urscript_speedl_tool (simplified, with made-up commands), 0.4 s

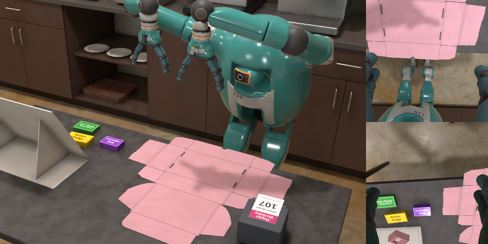R -119 658 1658, 0 100 0, 89 0 -45, 126, tips 0 -75 146, 12 74 147, -12 74 147. L 64 605 1386, 0 100 0, -89 0 45, 126, tips 0 75 145, 12 -74 147, -12 -74 147. Base. Camera 910, 1 48 88, 100 -1 0

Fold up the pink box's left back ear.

right: speedl(in_tool([0.000, 0.000, 0.000, 0.00, 0.00, 0.00]), a=5)
right: rq_move(13)
right: set_thumb([0.000, 0.020, 0.000])
right: set_index([0.000, -0.020, 0.000])
right: set_middle([0.000, -0.020, 0.000])
left: speedl(in_tool([0.017, -0.030, 0.025, -0.02, 0.00, 0.00]), a=5)
left: rq_move(12)
left: set_thumb([0.000, -0.020, 0.000])
left: set_index([0.000, 0.020, 0.000])
left: set_middle([0.000, 0.020, 0.000])
set_base([0.000, 0.001, 0.000])
